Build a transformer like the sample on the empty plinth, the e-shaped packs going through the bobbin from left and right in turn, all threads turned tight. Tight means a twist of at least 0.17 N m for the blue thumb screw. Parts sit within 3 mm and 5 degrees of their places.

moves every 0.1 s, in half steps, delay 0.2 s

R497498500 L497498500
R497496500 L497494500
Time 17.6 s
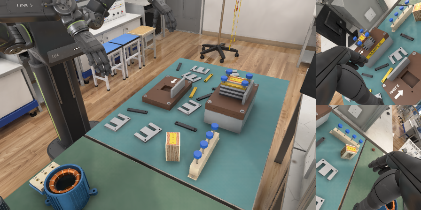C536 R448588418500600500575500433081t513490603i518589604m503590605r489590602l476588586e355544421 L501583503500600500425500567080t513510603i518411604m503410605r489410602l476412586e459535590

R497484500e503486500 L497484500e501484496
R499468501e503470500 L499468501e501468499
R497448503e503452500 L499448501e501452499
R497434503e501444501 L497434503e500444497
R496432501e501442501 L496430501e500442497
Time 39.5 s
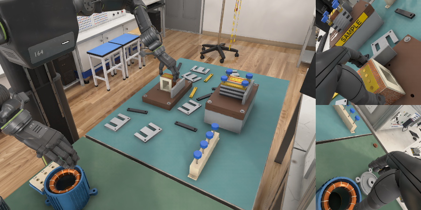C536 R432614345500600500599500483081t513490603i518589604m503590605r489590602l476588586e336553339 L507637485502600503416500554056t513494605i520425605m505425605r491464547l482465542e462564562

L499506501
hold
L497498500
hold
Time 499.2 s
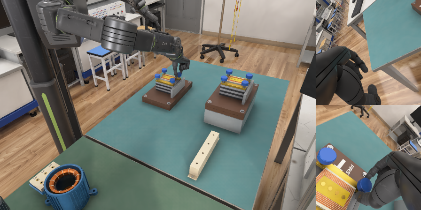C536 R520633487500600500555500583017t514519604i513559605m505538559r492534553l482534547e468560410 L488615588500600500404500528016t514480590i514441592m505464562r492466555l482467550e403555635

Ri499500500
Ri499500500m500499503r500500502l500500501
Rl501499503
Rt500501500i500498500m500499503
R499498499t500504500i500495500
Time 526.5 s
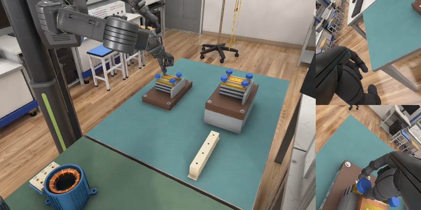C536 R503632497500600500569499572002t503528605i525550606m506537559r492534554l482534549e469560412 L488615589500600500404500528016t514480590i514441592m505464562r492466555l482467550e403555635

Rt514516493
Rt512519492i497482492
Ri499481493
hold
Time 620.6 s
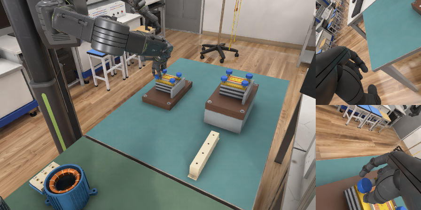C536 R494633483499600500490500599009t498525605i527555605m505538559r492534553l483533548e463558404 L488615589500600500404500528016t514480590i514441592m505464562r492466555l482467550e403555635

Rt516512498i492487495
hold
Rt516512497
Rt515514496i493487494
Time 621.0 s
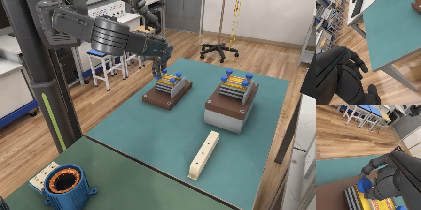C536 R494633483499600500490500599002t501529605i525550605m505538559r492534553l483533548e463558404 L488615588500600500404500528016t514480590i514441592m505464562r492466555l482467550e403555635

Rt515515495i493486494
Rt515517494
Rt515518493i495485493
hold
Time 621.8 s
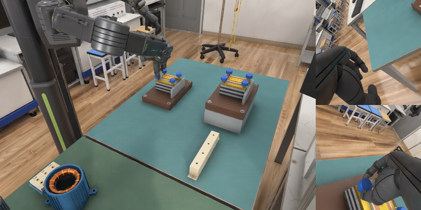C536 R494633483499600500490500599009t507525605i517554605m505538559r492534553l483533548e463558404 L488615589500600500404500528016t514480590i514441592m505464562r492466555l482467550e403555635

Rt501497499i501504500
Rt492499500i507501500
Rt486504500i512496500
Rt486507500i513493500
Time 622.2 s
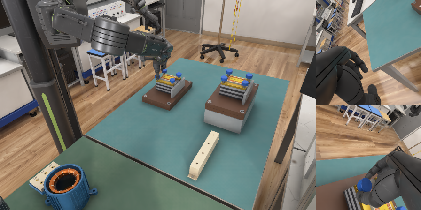C536 R494633483499600500490500599017t513520604i514561605m505538559r492534553l483533548e463558404 L488615589500600500404500528016t514480590i514441592m505464562r492466555l482467550e403555635

Rt492509500i508492500
Rt502512499i499489498
Rt511516498i492484496
Rt515517497i491483494
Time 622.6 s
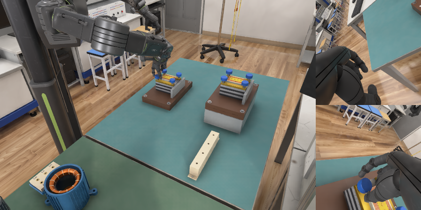C536 R494633483499600500490500599006t498527605i528553605m505538559r492534553l483533548e463558404 L488615589500600500404500528016t514480590i514441592m505464562r492466555l482467550e403555635

Rt515509498i493488495
R499500499t515509498
Rt515510497i493488494
Rt516512496
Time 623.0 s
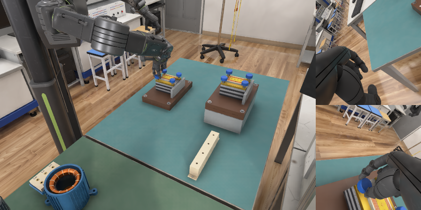C536 R494633483499600500490500599000t501531604i524550605m505538559r492534553l483533548e463558404 L488615589500600500404500528016t514480590i514441592m505464562r492466555l482467550e403555635

Rt516514494i494486493
Rt516516494
Rt515517493
Rt514518493i496484494
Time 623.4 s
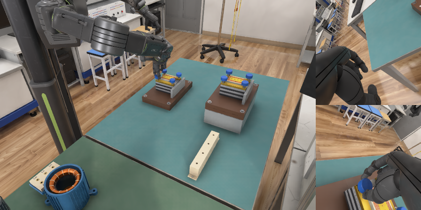C536 R494633483499600500490500599005t504527604i520553605m505538559r492534553l483533548e463558404 L487614589500600500404500528016t514480590i514441592m505464562r492466555l482467550e403555635

Rt514519493i497483494
Rt509515496i498487496
Rt508504499i499497499
Rt507496500i497505500
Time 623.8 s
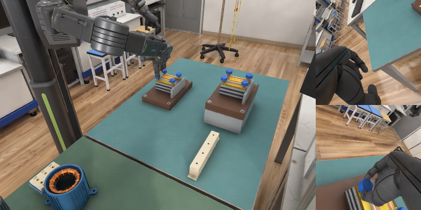C536 R494633483499600500489500599009t507524604i514555605m505538559r492534553l483533548e463558404 L487614589500600500404500528016t514480590i514441592m505464562r492466555l482467550e404555635

Rt507495500i498505500
Rt503497500i499504500
hold
Rt499499500i501501500
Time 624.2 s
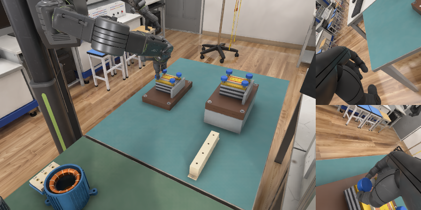C536 R494633483499600500490500599015t513521604i512560605m505538559r492534553l483533548e463558404 L488615589500600500404500528016t514480590i514441592m505464562r492466555l482467550e403555635

Rt500501500i500499500
Rt500499500i500499500m500500501r500500501
Rt500499500m500500502r500500502l500500502
hold
Rt500504500i500495500m500499503
R499498501500498497500
Ri500494500
Rt500501500i500499499
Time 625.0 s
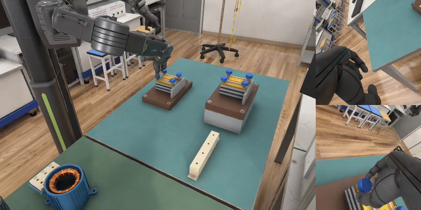C536 R494633483499600500490500599016t513520604i513559606m505537561r492534555l482533550e463558404 L488615589500600500404500528016t514480590i514441592m505464562r492466555l482467550e403555635

Rt500510498i501489497m500500499r500500499l500500499
Rt502523492i504477491m500500497r500500498l500500498
Rt503533485i506467484
Rm500500497r500500498l501500498
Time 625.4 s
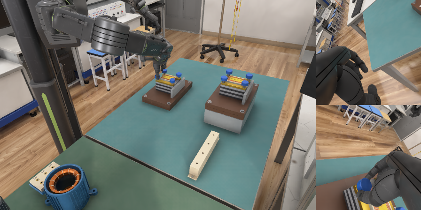C536 R494633484501600500489500599011t513523604i513556605m505536562r492534555l482533550e463558404 L488615589500600500404500528016t514480590i514441592m505464562r492466555l482467550e403555635

R497498500500506500500t503532485m500500497r500500498l501500498
R499498499500518500500r500500498
R499500499500530500500m500500497r500500498l500500498e497480494
R499500499500540500500
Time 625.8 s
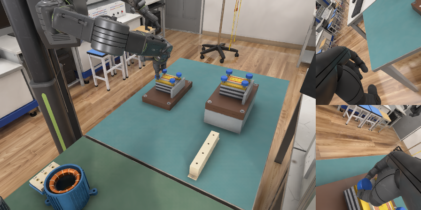C536 R494633484500600500491500600009t513524604i513554605m505536558r492534552l483533547e463558404 L487614588500600500404500528016t514480590i514441592m505464562r492466555l482467550e403555635

R499498499500544500500t505532484m500500497r500500498l500500498
R499498499500544500500e494484494
R499498499500544500500m500501498r500500498l500501498
R499498499501546499500e492502491
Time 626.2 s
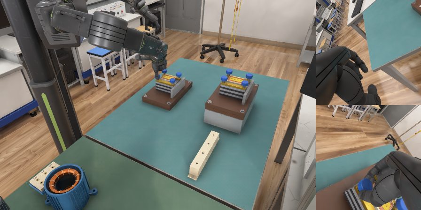C536 R494633484500600499511501599009t510524604i514554605m505536555r492534550l482533545e463555403 L487614589500600500404500528016t514480590i514441592m505464562r492466555l482467550e403555635

R500498500501546499500t511532485m500501499r500501498
R497498500501546499500
R499498501501540499500
R500498500500528500500t515533484r499501499l500501499
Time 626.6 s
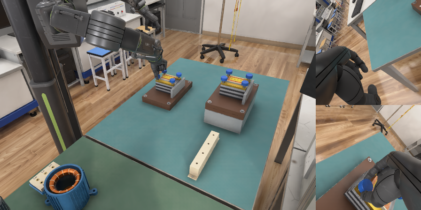C536 R494633484500600500534500594009t506524603i514554605m505538553r492534548l482534543e461554401 L488614589500600500404500528016t514480590i514441592m505464562r492466555l482467550e403555635

R501498499500516500500
hold
R499498499t517533484r500501500
hold
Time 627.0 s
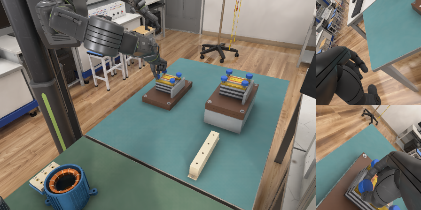C536 R494633484500600500547500588008t505525603i514553605m505538553r491535547l482535543e460557400 L488614589500600500404500528016t514480590i514441592m505464562r492466555l482467550e403555635

hold
R499498499500514500500t518533483i505471485
R499498499500528500500
R499498499500538500500
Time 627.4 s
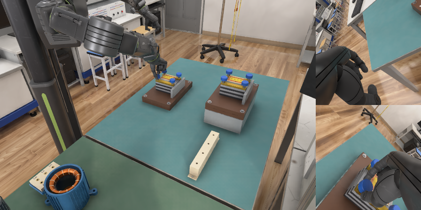C536 R494633484500600500548500588009t506524603i514553605m505538553r491536547l482535543e460557400 L488615589500600500404500528016t514480590i514441592m505464562r492466555l482467550e403555635

R499498499499542499500
R499498499501544499500t516534483i506472486
R499498499501542499500
R499498499501532499500
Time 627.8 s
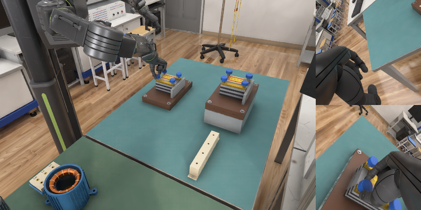C536 R494633484500600499563501578009t509524604i513554605m505538553r491536547l482535543e459560399 L488615589500600500404500528016t514480590i514441592m505464562r492466555l482467550e403555635

hold
hold
Rt516534482
hold
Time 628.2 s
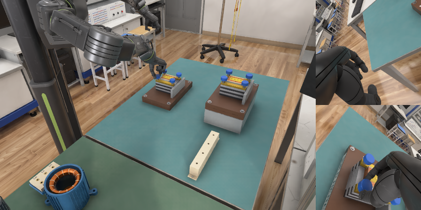C536 R494633484500600500574500567009t510524604i513554605m505538553r491536547l482535543e459564399 L488615589500600500404500528016t514480590i514441592m505464562r492466555l482467550e403555635

hold
Rt509519494i502485495
Rt499500500i500499500
Rt500499500i500501500
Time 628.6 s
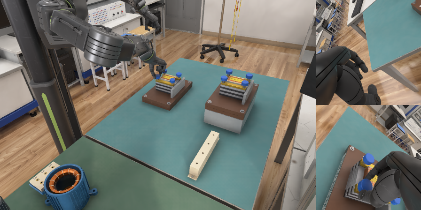C536 R494633484500600500575500567010t510524604i513554605m505538553r491536547l482535543e459564399 L488615588500600500404500528016t514480590i514441592m505464562r492466555l482467550e403555635

Rt500499500i500501500
Rt501499500i500501500
Rt501498500i500502500
Rt502491500i500509500m500499503r500500502l500499503
Rt503492500i500510500m500499506r500499503
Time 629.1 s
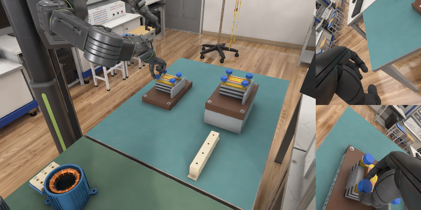C536 R494633484500600500575500566014t509521604i513557605m505538553r491536547l482535543e459564399 L488615589500600500404500528016t514480590i514441592m505464562r492466555l482467550e403555635

Rt502495500i500506500m500499506r500498506l501498505
Ri500501500m500500505l500499503
R497492500t501500500m500500504r500500503l500500502
R497480500r500500502l500500501
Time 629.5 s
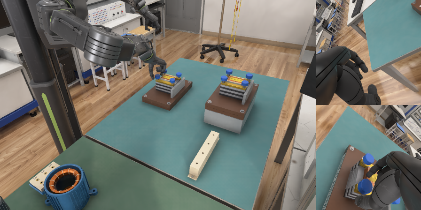C536 R494633484500600500575500566025t512513604i513566605m505536559r492534552l482533547e459564399 L488615589500600500404500528016t514480590i514441592m505464562r492466555l482467550e403555635

R500472494r500500502l500500501
R502468484500502500500l500500501
R507466462500506500500l500500501e475476474
R513464434500512500500e456472462
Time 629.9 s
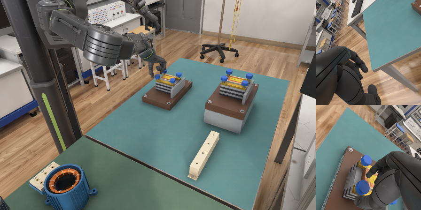C536 R494630484500600500575500566025t512513604i513565605m505536562r492534555l482533548e458563399 L488615589500600500404500528016t514480590i514441592m505464562r492466555l482467550e403555635

R522458397500518500500l501500501e428468442
R528452366500522500500e404470431
R532446350500524500500
R532446350500524500500
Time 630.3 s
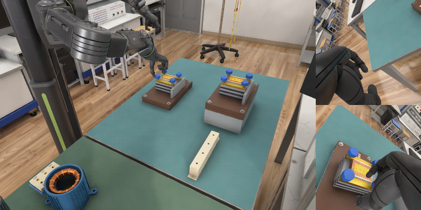C536 R497624473500600500579500561025t512513604i513565605m505536562r492534555l482533549e452559393 L488615589500600500404500528016t514480590i514441592m505464562r492466555l482467550e403555635

R528454371500522500500
R520464404500516500500
R512476438499510501500
hold
